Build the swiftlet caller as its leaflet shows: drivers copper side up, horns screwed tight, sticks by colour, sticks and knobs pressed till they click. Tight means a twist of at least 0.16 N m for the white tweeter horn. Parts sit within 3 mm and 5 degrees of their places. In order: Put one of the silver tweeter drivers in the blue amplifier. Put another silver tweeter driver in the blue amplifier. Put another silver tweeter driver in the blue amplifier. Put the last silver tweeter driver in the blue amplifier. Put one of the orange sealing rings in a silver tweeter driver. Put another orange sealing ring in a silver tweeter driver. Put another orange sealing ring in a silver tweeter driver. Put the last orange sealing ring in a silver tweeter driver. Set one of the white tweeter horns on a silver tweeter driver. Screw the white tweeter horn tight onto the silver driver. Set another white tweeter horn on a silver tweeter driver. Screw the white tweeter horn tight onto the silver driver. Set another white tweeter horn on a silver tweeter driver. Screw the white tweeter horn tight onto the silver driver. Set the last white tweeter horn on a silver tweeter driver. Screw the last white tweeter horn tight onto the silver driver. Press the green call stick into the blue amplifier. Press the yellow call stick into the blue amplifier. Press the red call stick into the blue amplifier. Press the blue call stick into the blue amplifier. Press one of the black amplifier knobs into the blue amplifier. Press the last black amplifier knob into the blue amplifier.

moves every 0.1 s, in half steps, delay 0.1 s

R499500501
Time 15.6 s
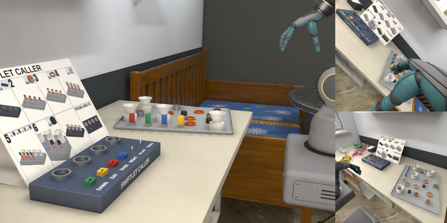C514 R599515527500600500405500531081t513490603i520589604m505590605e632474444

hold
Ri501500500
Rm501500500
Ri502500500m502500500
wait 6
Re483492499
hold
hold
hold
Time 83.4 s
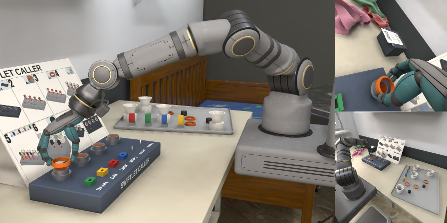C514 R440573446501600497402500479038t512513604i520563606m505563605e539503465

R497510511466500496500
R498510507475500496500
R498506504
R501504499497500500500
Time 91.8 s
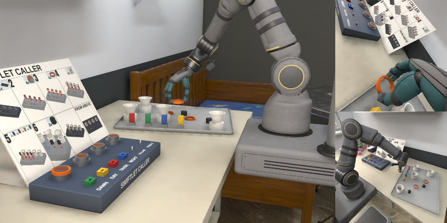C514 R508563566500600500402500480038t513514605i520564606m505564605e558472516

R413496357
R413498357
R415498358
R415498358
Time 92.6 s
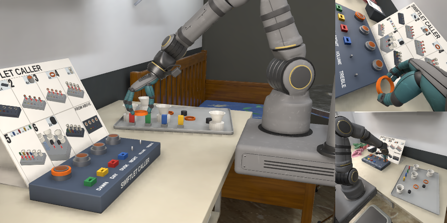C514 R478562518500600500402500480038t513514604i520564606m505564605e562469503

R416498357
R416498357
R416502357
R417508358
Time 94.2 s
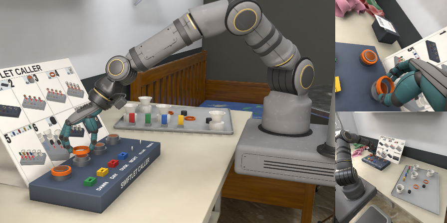C514 R447573466500600500402500479037t512514604i520563606m505564605e542490474

R501498507
hold
hold
hold
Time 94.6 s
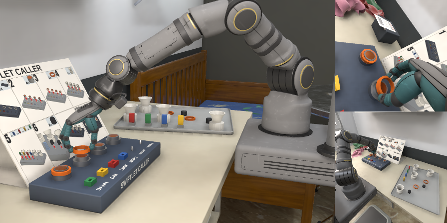C514 R447573466500600500402500479037t512514604i520563606m505564605e542490475

R500502506492500500500
R500506508482500498500
R500510511473500495500
R498510510470500495500
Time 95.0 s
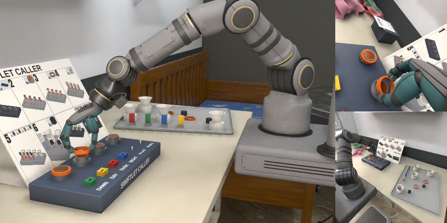C514 R447573467500600494402499479037t512514604i520563606m505564605e541489477

R498510507477500496500
R500506503
R501504499499500501500
R502502496507500502500
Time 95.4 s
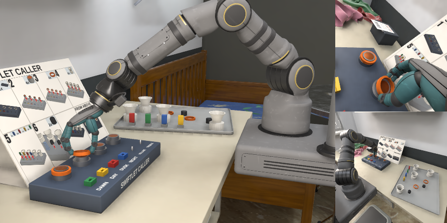C514 R447575467502598483402499480037t512514604i520563606m505564605e538489484

R503504494517500503500
R503508494527500505500
R502514496528500507500
R500514497525500507500
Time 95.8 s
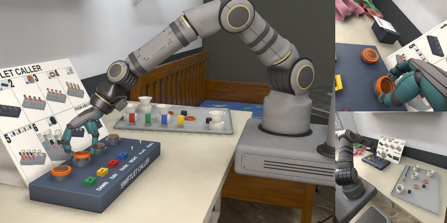C514 R447576467500600493402499479037t512514604i520563606m505564605e539490480

R500510500
hold
R501500501503500500500
R500500503
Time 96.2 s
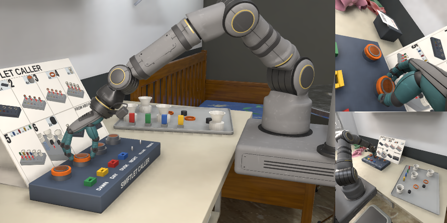C514 R447578466498600501402498479037t512514604i520563606m505564605e541491475

hold
hold
Rt501506500i500497500m500498500
R500502503t500501500i500501500m500500501
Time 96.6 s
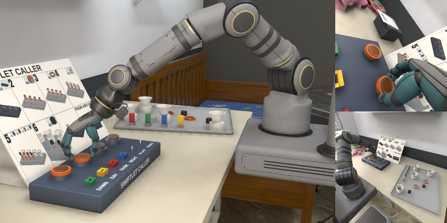C514 R447578466498600502402499479037t512514604i520563606m505564605e541492474

Rt500499500m500501500
R501500501t500499500i500502500m500502500
R501498501t500498500i500502500m500502500
R500490503t500497500i500503500m500503500
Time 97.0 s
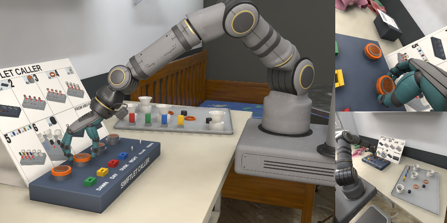C514 R447578467498600502402499479041t512512604i520565606m505566605e541492474

R503468509t500493500i500509500m500508500
R509446519t501494500i500507500
R528436553
R548442592499500499500
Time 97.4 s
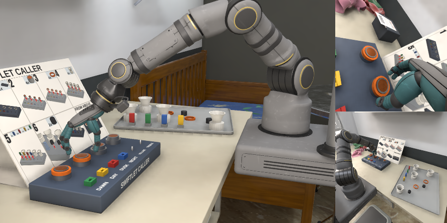C514 R448573468498600502402499479054t512506604i520573606m505573605e542490475

R563460627e541432577
R571478638e539438584
R574492644499500499500e537450583
R575500646497500497500
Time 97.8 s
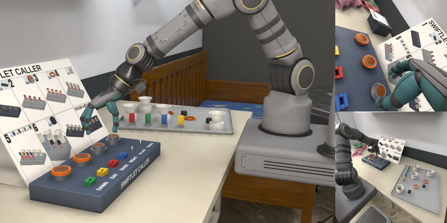C514 R458566487498600501402499479056t513505604i520573606m505574605e549479486

R577504647
R575504646
R575504646
R575504646
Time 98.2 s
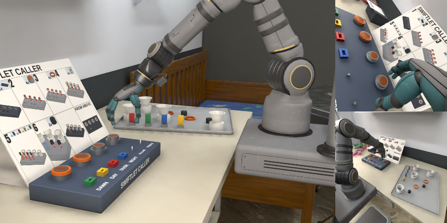C514 R471567511499600500402499479056t513505604i520573606m505574605e555472499

R575506646
R574506644
R574506644e494506535
R574504644
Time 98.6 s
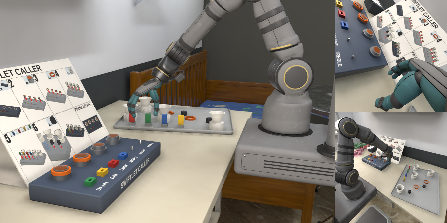C514 R484568535499600500402499479056t513505604i520573606m505574605e558471507

R574504644
R574504644
R577506644
R577506644
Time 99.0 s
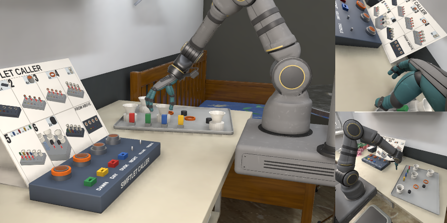C514 R497568559500600500402500479056t513505604i520573606m505574605e556473514

R574506644
R574506644
R574510644e478556586
R574518641e485566593
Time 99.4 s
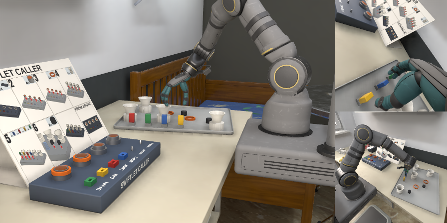C514 R510569583500600500402500479056t513505604i520573606m505574605e552479526

R570536631e492576595
R562554617
R545564584
R528564553
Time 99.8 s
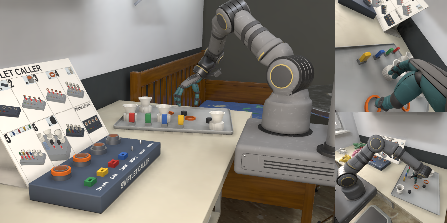C514 R522576605500600500402500479056t513505604i520573606m505574605e550491542

R512546524
hold
hold
hold
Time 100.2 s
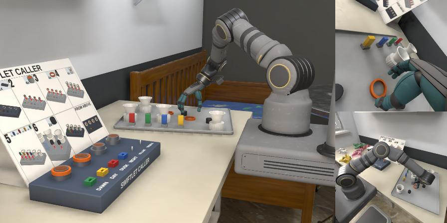C514 R524583609500600500402500479056t513505604i520573606m505574605e551499549

R499500499
hold
hold
hold
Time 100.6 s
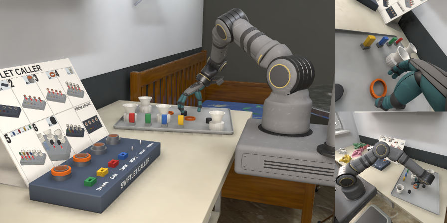C514 R524583609500600500402500479056t513505604i520573606m505574605e551499549

R497500497
hold
hold
hold
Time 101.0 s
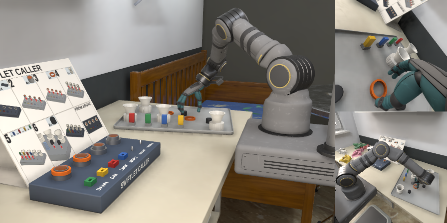C514 R524583609500600500402500479056t513505604i520573606m505574605e551499549

hold
R500510500
R501522499
R501532499
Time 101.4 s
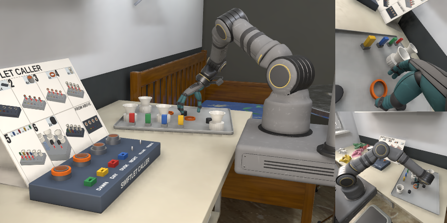C514 R524584609500600500402500479056t513505604i520573606m505574605e551499549

R500534500t500504500m500497500
R500530500t500507500i500498499m500495500
R500522500m500495500
R500514500t500505500i500496500m500495500
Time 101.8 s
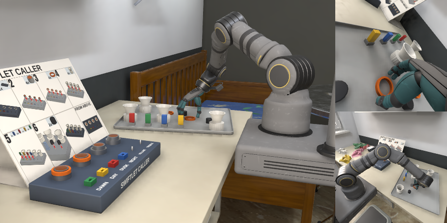C514 R524589609500600500402500479049t513509604i520572605m505570605e551501550

Rt500504500i500495500m500495500
Rt500504500i500494500m500495500
Rt500504500i500495500m500495500
Rt500504500i500495500m500495500
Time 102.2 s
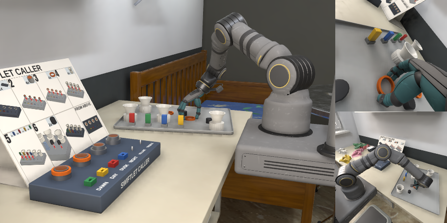C514 R524590609500600500402500479041t513512604i520566605m505566605e551502551

R500500500t500499500i500495500m501500500
R499478496t499500500i499500500m500499500
R495450488t500505500i500499500m500498500
R480420464t501510499i500498500m500496499
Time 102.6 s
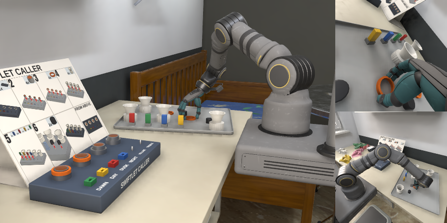C514 R524589609500600500402500479040t512511604i520564605m506565605e551502551

R464408435t501509499e491424429
R446416403i499496499
R435434383t500508499m500495499
R427456371t500509499i499495499
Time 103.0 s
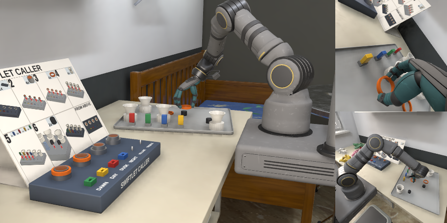C514 R518575598500600501402500480038t513514604i520564605m506565605e550490541

R424472366t501510499m499494499
R424480363
R423484361
R424486363e520464427
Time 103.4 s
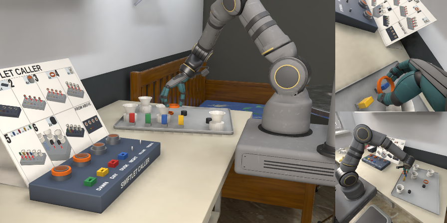C514 R505570576500600501402500480037t513514605i520564605m505564605e552479525

R424486363
R424486363
R424486363
R424486363
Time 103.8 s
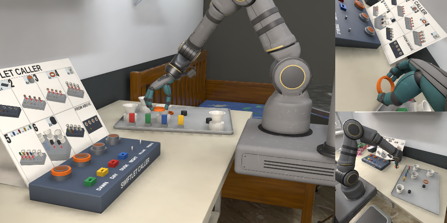C514 R492567553500600501402500480037t513514605i520564605m505564605e555473514

R424486363t499510498
R424486363
R423486364t499508499i500497500m501496499
R423486364t500507499
